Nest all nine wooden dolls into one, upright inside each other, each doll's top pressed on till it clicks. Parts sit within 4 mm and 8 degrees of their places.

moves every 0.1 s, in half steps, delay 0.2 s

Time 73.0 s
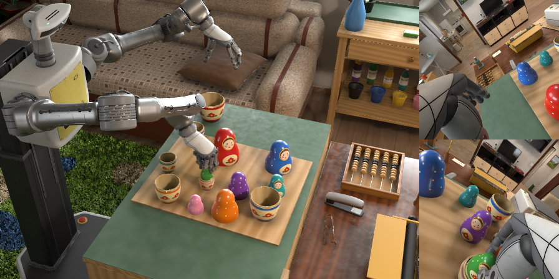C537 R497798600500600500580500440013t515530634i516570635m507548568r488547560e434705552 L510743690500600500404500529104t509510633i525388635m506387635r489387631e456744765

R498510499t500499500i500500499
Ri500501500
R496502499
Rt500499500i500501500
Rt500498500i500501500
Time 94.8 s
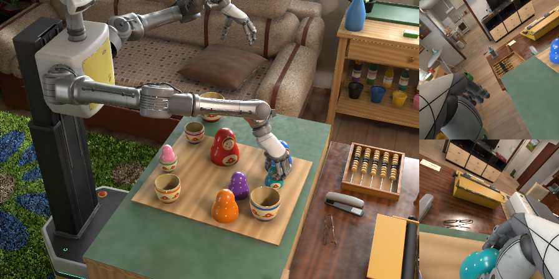C537 R556794595501600500560500420039t514523634i526576636m506580636r489572631e456724597 L528743738500600500404500529104t509510633i525388635m506387635r489387631e473744812

R396456529501530503500t503535488
R391472531501530503500t503535488e468440482
R389480532501530503500t503535488
R388488534501530504500t503535489
R388492534501530504500t503535489
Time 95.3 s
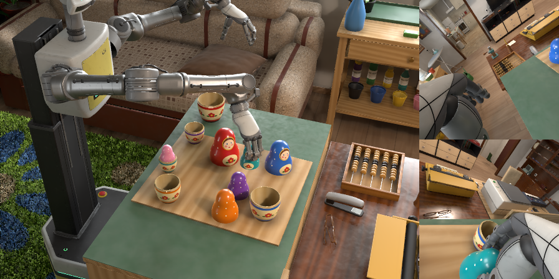C537 R533779602501600500537500407039t514523634i526576636m506580636r489572631e447704589 L527743738500600500404500529104t509510633i525388635m506387635r489387631e473744812

R386496533501530504500t503535488
R386494533501530503500t503535488
R386494533501530503500t503535489
R385494535501530503500t503535489e485476499
R385496535501530504500t503535489e487476502
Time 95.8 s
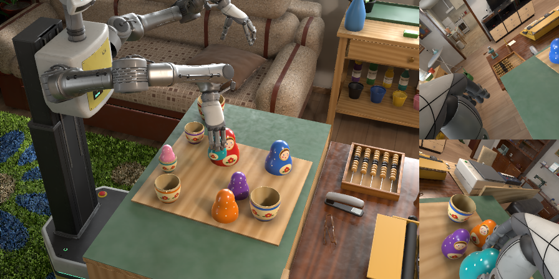C537 R504777611501600500512500401039t514523634i526576636m506580636r489572631e440695585 L528743738500600500404500529104t509510633i525388635m506387635r489387631e473744812

R387496536501530504500t503535489
R390498535501530504500t503535488
R391500531501530503500t503535488
R408502526499526502500t503535489
R429504521499520502500t503535489i497478493
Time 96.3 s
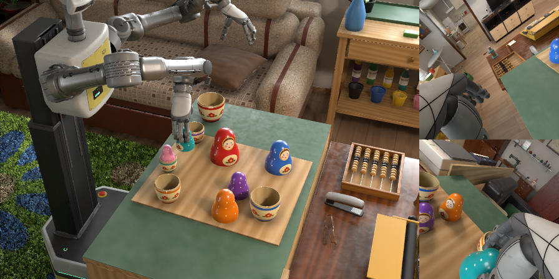C537 R476775621501600500485500401039t514523634i526576636m506579636r489572631e435690583 L527743738500600500404500529104t509510633i525388635m506387635r489387631e473744812

R457504512t503535489
R482504504501504503500t503535489
R494504500t503535489
Rt503535489
Rt503535489
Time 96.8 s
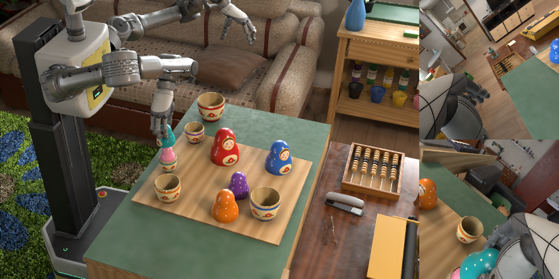C537 R461775625501600500472500404039t514523634i525576636m506579636r489572631e435689583 L528743738500600500404500529104t509510633i525388635m506387635r489387631e473744812

Rt503535489
R498506499t503535489
R500520500499500502500t503535489e510504508
R503538499t503535489e517514511
R503552499t503535489e522524510
R498556499500500500500t502535489
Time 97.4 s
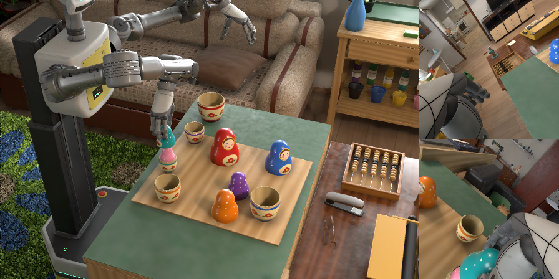C537 R461777625500600500471500404039t514523634i525576636m506579636r489572631e436690584 L527743738500600500404500529104t509510633i525388635m506387635r489387631e473744812

R496548499t502535489
R496536499t502535489
R498528499t502535489 L496500499
R496526499t502535489m500486495
R496526499t502535489
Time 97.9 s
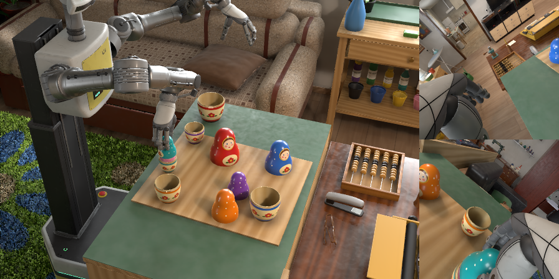C537 R462789625499600499471499404039t514523634i525576636m506579636r489572631e441697585 L528743738500600500404500529104t509510633i525388635m506387635r489387631e473744812

R498524499t502535489
R498520499t502535489
R496518499t502535489
R496518499t502535488
R499520497t502535488m500487496
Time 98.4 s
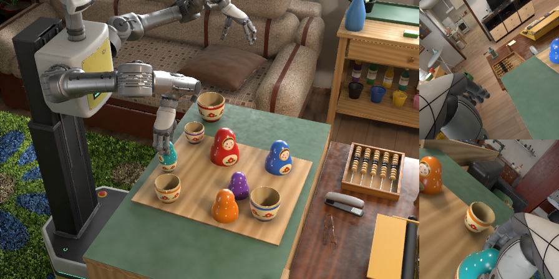C537 R462794625499600499471499404039t514522634i525576635m507579635r489572631e443700586 L528743738500600500404500529104t509510633i525388635m506387635r489387631e473744812

R499522497t502535488
R499516497t504536488i498479494m499488497
R496496499t504536488
R496476499t504536489
R498460499t504536489
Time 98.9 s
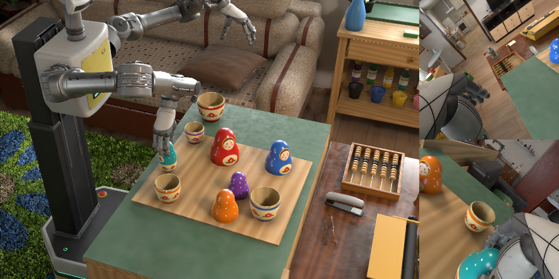C537 R462795625499600499471499404039t514522633i525576635m507579635r489572631e443701586 L527743738500600500404500529104t509510633i525388635m506387635r489387631e473744812

R496454499t503536488
R496470501t503535488m500487496
Rt503535488
Rt503535488
Rt503535488
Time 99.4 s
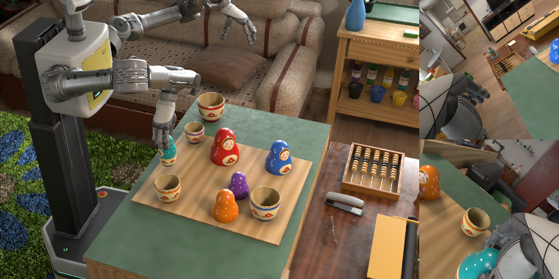C537 R462786625499600499471499404039t514523634i526576636m506580635r489572631e440696585 L527743738500600500404500529104t509510633i525388635m506387635r489387631e473744812

Rt503535488
Rt503535488
Rt503535488
R502492511500492500500t503535488e502486513
R512480526500482500500t503535488e505478527
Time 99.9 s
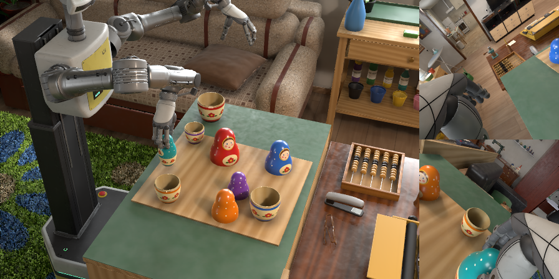C537 R462786625499600499471499404039t514523634i526576636m506580635r489572631e440696585 L528743738500600500404500529104t509510633i525388635m506387635r489387631e473744812

R522472546500472500500t503535488e511474540
R530472560500466500500t503535488
R533474567501462498500t503535488
R533476567501462498500t503535488
R533476567503462499500t503535489
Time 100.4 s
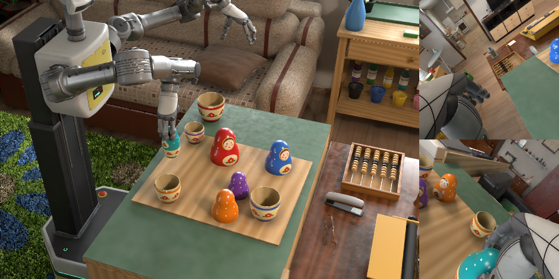C537 R466781634499600499489499401039t514523634i526576636m506580635r489572631e443692592 L528743738500600500404500529104t509510633i525388635m506387635r489387631e473744812

R533476567503462499500t503535489
R533478567503460499500t503535488
R534480570501460498500t503535488
R534482572501462498500t503535488e508486550
R533488569503462499500t503535489e507488545
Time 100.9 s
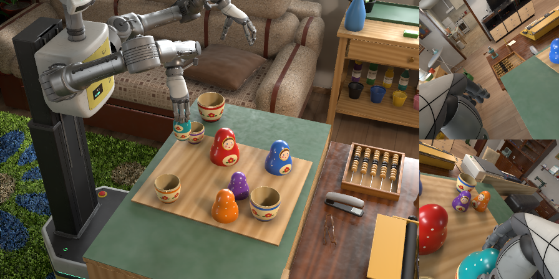C537 R476775652499600499523500403039t514523634i526576636m506580635r489572631e447688605 L528743738500600500404500529104t509510633i525388635m506387635r489387631e473744812

R530498560503466499500t503535489
R521510543503472499500t503535489
R511514523501484498500t503535488
R502508505501494498500t503535488
R498502499t503535489
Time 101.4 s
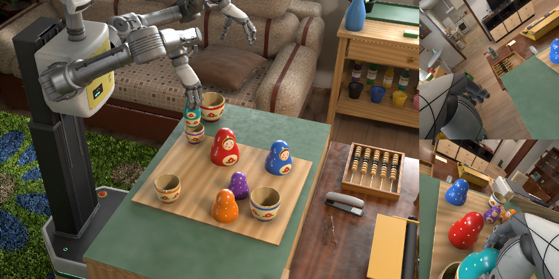C537 R484773669499600500552500415039t514523634i526576636m506580635r489572631e450687616 L528743738500600500404500529104t509510633i525388635m506387635r489387631e473744812

Rt503535489m500486496
Rt504535489
R496504499t504535489
R498520499499500497500t504535488
R499540502t504535488
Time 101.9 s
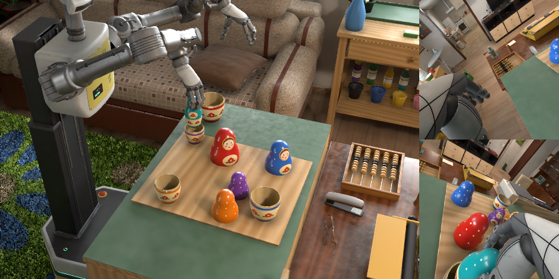C537 R485774670500600500555500416039t514523634i526576636m507580635r489572631e450688617 L528743738500600500404500529104t509510633i525388635m506387635r489387631e473744812

R499556502498500499500t504535489
R498564499t504535489
R496556499t504535489
R496542499t504535489
R496530499t504535489
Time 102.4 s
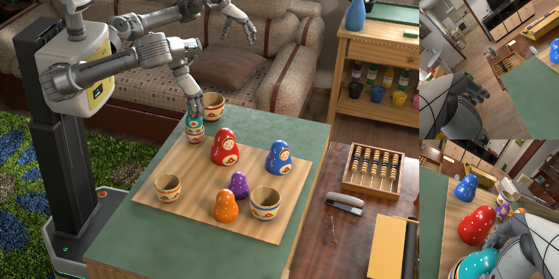C537 R485786670500600498555499416039t514523634i526576636m507580635r489572631e454694620 L528743738500600500404500529104t509510633i525388635m506387635r489387631e473744812

R498526499t503529492i498483495m499489497
R498518499t501511498i499493499m500496499
R496512499t500499500i500501500m501500500
Rm500501500r500501500
R496504499i500501500m500501500r500502500
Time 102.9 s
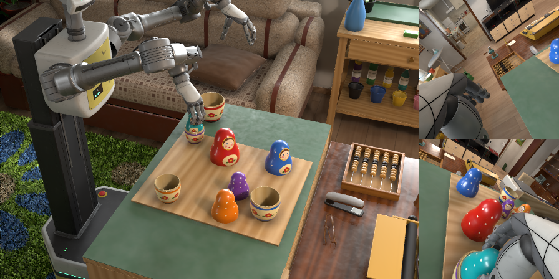C537 R485793670501600499555499416040t514522634i526576636m507580636r489572631e457699621 L528743738500600500404500529104t509510633i525388635m506387635r489387631e473744812

Rt500500499m500501500r500502500
Rt500498500i500502500m500503500r500503500
R499502497t499494500i500507500m500506500r500508500
Rt499492500i499511499m500508499r500513500
Rt499494500m500507499r500513500
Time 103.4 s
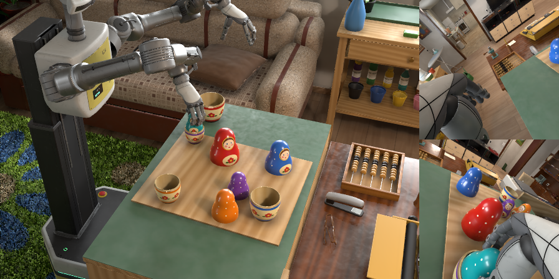C537 R485793670501600499555499416046t513519633i526579636m507583636r489575631e457700621 L528743738500600500404500529104t509510633i525388635m506387635r489387631e473744812

Ri499504500m499503500
Rm499500500
R498500499t500501500m500498500
hold
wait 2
R499478497
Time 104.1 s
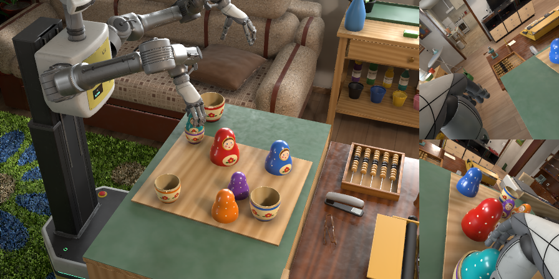C537 R485793670501600499555499416060t512513634i525589636m507589635r489589631e457700621 L528743738500600500404500529104t509510633i525388635m506387635r489387631e473744812

R499456497
R497440497
R500442489t500499501i500501500m500501501r500501500
R515454465
R529470436t500498500m500501500r500502500
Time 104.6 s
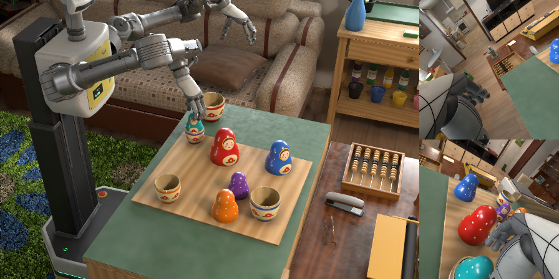C537 R486784670501600499555499416060t512513634i525589636m507589635r489589631e455695619 L528743738500600500404500529104t509510633i525388635m506387635r489387631e473744812

R542490413i500501500
R548504401i500502500m500502500r500502500
R552512396t500499500
R551514395t500499500e475510434
R551516395t500499500i500501500r500501500
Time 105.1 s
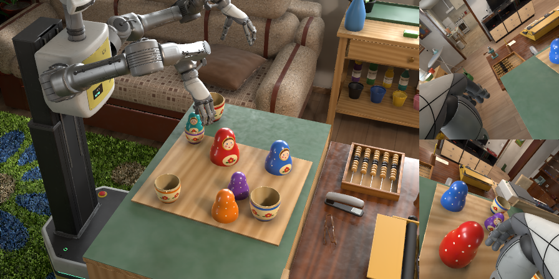C537 R496779651500600499555499416064t512511634i525591636m507591636r489592631e449692605 L528743738500600500404500529104t509510633i525388635m506387635r489387631e473744812

R551516395501500498500t500498500i500501500m500501500
R551516395i500502500m500502500r500502500
R551516393
R551516395
R552516397501500498500
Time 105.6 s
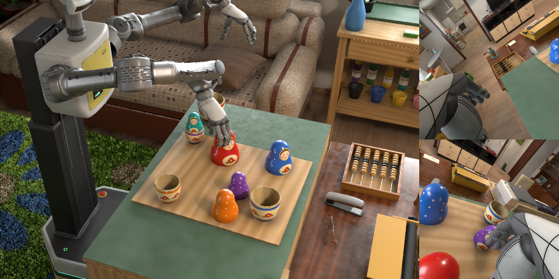C537 R509783624500600499555500416068t512509634i525593636m507593636r489593631e443697588 L528743738500600500404500529104t509510633i525388635m506387635r489387631e473744812

R551516399
R548516402
R537518420
R527516444
R512510472501500498500
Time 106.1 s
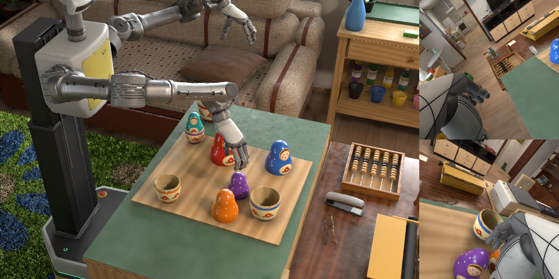C537 R523787598500600500555500416069t512509634i525593636m507594636r489594631e439704578 L528743738500600500404500529104t509510633i525388635m506387635r489387631e473744812

R501504490
hold
R497500501
hold
hold
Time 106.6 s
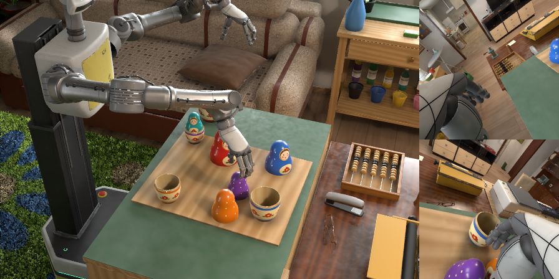C537 R525789592500600500555500416069t512509634i525594636m507594636r489594631e438707576 L528743738500600500404500529104t509510633i525388635m506387635r489387631e473744812

R497502501
R499502502
hold
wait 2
R496516501
R496530501
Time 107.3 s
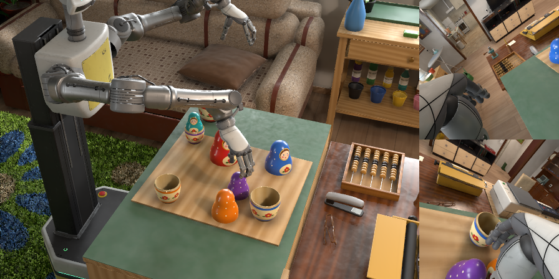C537 R526789593500600500555500416069t512509634i525594636m507594636r489594631e439707576 L528743738500600500404500529104t509510633i525388635m506387635r489387631e473744812

R496546501
R498552499
R496552499
R496544499500500500500t500502500i500499500m500498500r500498500e514518509
R496532499t501505500i500496500m500495500r500495500
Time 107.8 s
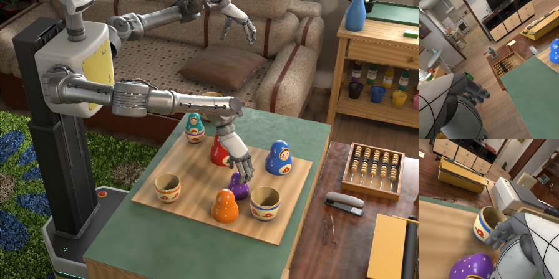C537 R526797593500600500555500416069t512509634i525594636m507594636r489594631e440711576 L528743738500600500404500529104t509510633i525388635m506387635r489387631e473744812

R498518499t501505500r500495500
R498510499t501505500i500496500m500495500r500495500
R498508499t501504500i500496500m500495500r500495500
Rt501504501i500495500m500494500r500495500
R496504499t501504501i500495500m500494500r500495500
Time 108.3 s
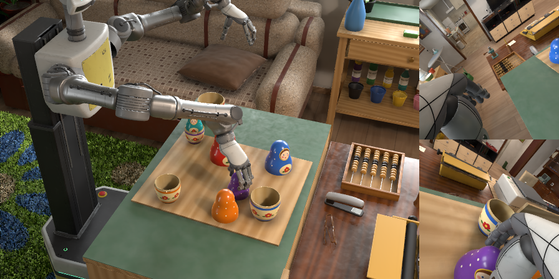C537 R525804593500600500555500416059t513514634i525589636m507588636r489589631e442714577 L528743738500600500404500529104t509510633i525388635m506387635r489387631e473744812

Rt500499500i500495500m500499500r500495500
Ri500495500r500495500
R498502499i500495499r500495500
Rt501507499m500497499
R498496499t502522496i499491498m500493498
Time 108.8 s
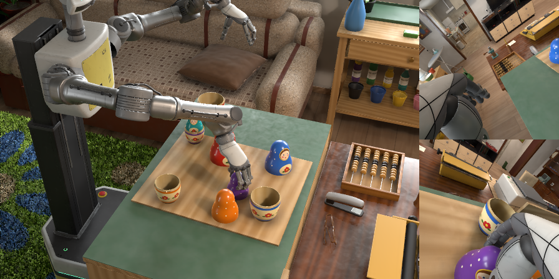C537 R525805593500600500555500416053t513515634i525582636m507584636r489581631e442715577 L528743738500600500404500529104t509510633i525388635m506387635r489387631e473744812

R496474501t503535492i499484497m499490498
R495446502t503538490i498480495m499488497
R490418511t503537490i498478495m499486497
R482402526t503536490i498477495m500485496r500498500
R474400544t503536490
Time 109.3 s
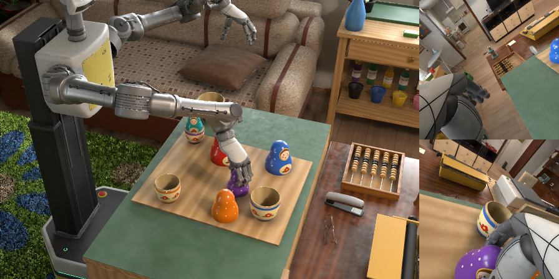C537 R525799593500600500555500416048t513519634i525581635m506584636r489577631e441712577 L528743738500600500404500529104t509510633i525388635m506387635r489387631e473744812

R467410562t503537489
R458426576t503537489
R452440587t503537489
R449454594t503537489
R445468599t503537489e511460546
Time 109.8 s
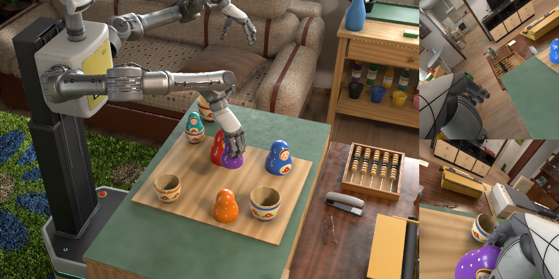C537 R519776606501600500555500416047t513518634i526581636m507583636r489576631e437697579 L528743738500600500404500529104t509510633i525388635m506387635r489387631e473744812

R444478603t503537489
R444484603t503537489
R443488605t503537489
R442492602t503537489
R441492604t503537489
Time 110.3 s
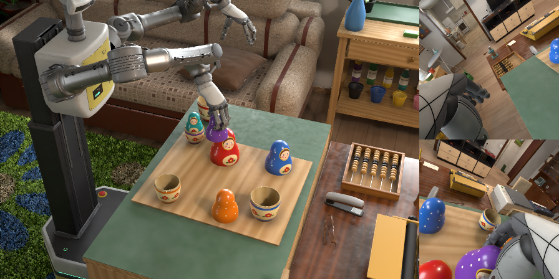C537 R506767631501600500555499416047t513518634i526581636m507583636r489576631e439688590 L528743738500600500404500529104t509510633i525388635m506387635r489387631e473744812

R443496605t503537489
R444498603t503537489
R447504596t503537489
R457512574t503537489
R470520549t503537489
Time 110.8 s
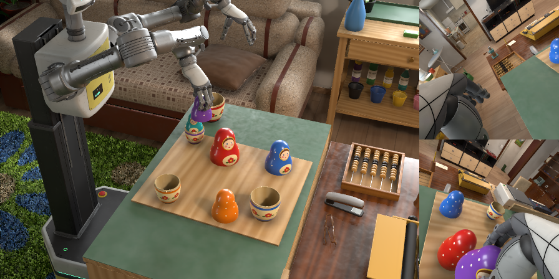C537 R492765658501600500555499416047t513518634i526581636m507583636r489576631e445683607 L528743738500600500404500529104t509510633i525388635m506387635r489387631e473744812

R483516524t503537489i497477494
Rt503537489
Rt503537489
Rt503537489r500495499
Rt502537489
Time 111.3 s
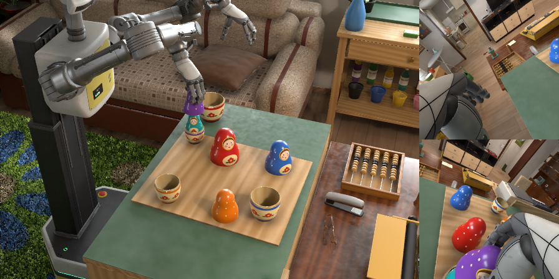C537 R485768670500600500555500416047t513518634i525581636m507583636r489576631e448684617 L528743738500600500404500529104t509510633i525388635m506387635r489387631e473744812

Rt502537489
R498510499t502537489e501498504
R498528499501500498500t502537489e506506508
R496548499501500496500t502537489
R496564499t502537489
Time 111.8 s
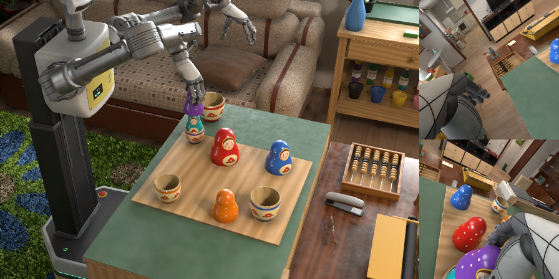C537 R485769670500600500555500416047t513518634i525581636m507583636r489574631e448684617 L528743738500600500404500529104t509510633i525388635m506387635r489387631e473744812

R498564499t502537489
R498554499t502537489
R497540497t502537489
R494532498t502537489
R496528499t502537489
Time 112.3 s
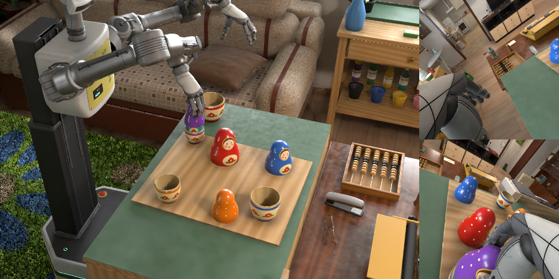C537 R486783670501600500555500416047t513518634i525581636m507583636r489574631e453691619 L528743738500600500404500529104t509510633i525388635m506387635r489387631e473744812

R498528499t502537489
R498524499t502537489
R496520499t502537489
R496516499t502537489
R496520499t502537489
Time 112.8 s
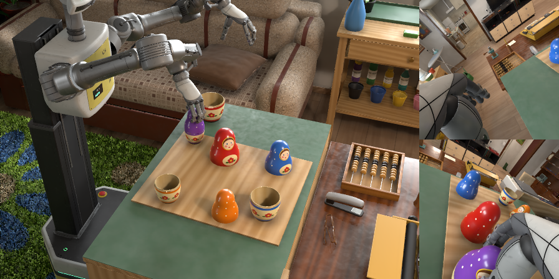C537 R486790670501600501555500416047t513518634i525581636m507583636r489574631e455696620 L528743738500600500404500529104t509510633i525388635m506387635r489387631e473744812

R498520499t502537489
R498522499t504538489i498478495m499487497
R498510499t504538489
R496490499t504538489m500487497
R498470499t504538489
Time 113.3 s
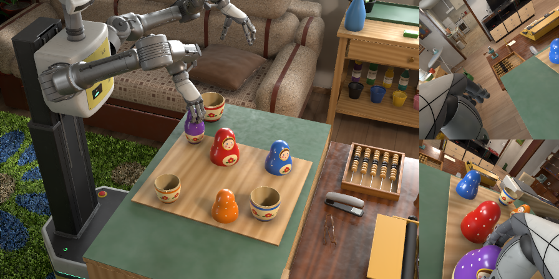C537 R485790670502600500555499416047t513518634i525580635m506583635r489574631e455696621 L527743738500600500404500529104t509510633i525388635m506387635r489387631e473744812

R496454499t504538489i498478494
R494458498t504538489
R494476498t504538489
Rt504538489
Rt504538489
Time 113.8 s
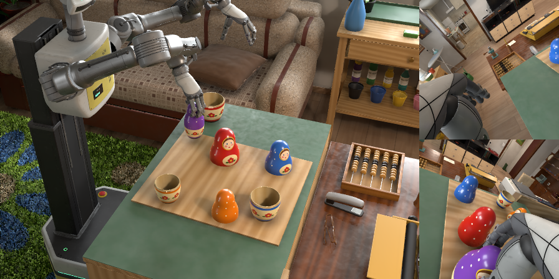C537 R485782670502600501555500416047t513518634i526580636m507583636r489574631e453692619 L527743738500600500404500529104t509510633i525388635m506387635r489387631e473744812

Rt504538489
Rt504538489
Rt504538489
R494500498t504538489
Rt504538489
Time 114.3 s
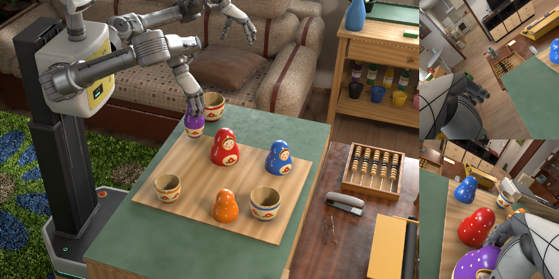C537 R485782670501600501555500416047t513518634i526580635m507583636r489574631e453691619 L528743738500600500404500529104t509510633i525388635m506387635r489387631e473744812

Rt504538489
Rt504538489
Rt504538489
R498498495t504538489
R494492481500504500500t504538489
R488484464500510500500t504538489
R481478436500516500500t504538489
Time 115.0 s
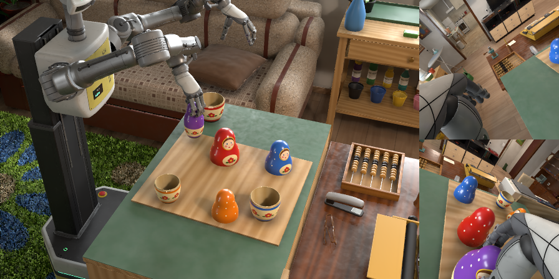C537 R485782670501600501555500416047t513518634i526580635m507583636r489574631e453691618 L528743738500600500404500529104t509510633i525388635m506387635r489387631e473744812

R475474415500520500500t504538489e464474434
R473474399500524500500t504538489e457474423
R472474394499526502500t505538489e453478419
R470476394499526502500t505538489e449484418
R470478394499526502500t505538489e444486420
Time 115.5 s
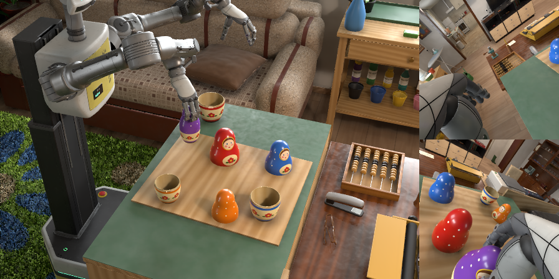C537 R481776653502600501542500409047t513518634i526580635m507583636r489574631e446686605 L528743738500600500404500529104t509510633i525388635m506387635r489387631e473744812

R470480394499524502500t505538489
R470480394499524502500t505538489
R471480392497526501500t505538489
R471480392497526501500t505538489
R470482394497526501500t505538489e429498438
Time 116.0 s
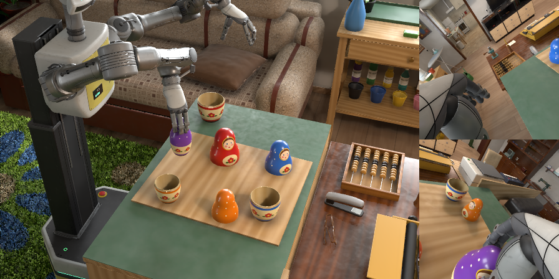C537 R474771625501600501521501402047t513518634i526580635m507583636r489574631e431684583 L528743738500600500404500529104t509510633i525388635m506387635r489387631e473744812

R470484394500526500500t505538489m499486496e427498444
R473488397500524500500t505538489
R474494401499522502500t505538489
R479504422497518501500t505538489
R485512448498514499500t505538489
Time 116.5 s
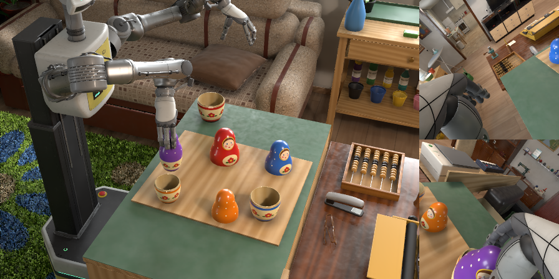C537 R467766598501600501498501400047t513518634i526580635m507583635r489574631e412684566 L528743738500600500404500529104t509510633i525388635m506387635r489387631e473744812

R492512476t505538489
Rt505538489
Rt505538489
Rt505538489
Rt505538489
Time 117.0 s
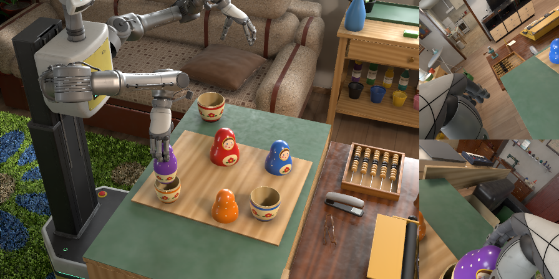C537 R464768586500600501488501401047t513518634i526580635m507583635r489574631e405687561 L528743738500600500404500529104t509510633i525388635m506387635r489387631e473744812

Rt505538489
Rt505538489
R499500502t505538489
Rt505538489
Rt505538489
Rt506538489
Rt506538489
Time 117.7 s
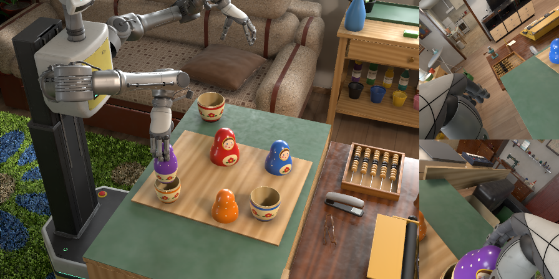C537 R464767586500600500488500401047t513518634i526580635m507583635r489574631e405687561 L528743738500600500404500529104t509510633i525388635m506387635r489387631e473744812

R498510499t506538489
R498524499499500497500t506538489
R498542499497500497500t506538489
R497556501t506538489
R497560501t506538489e528518506
R496556499t506538489e522516504
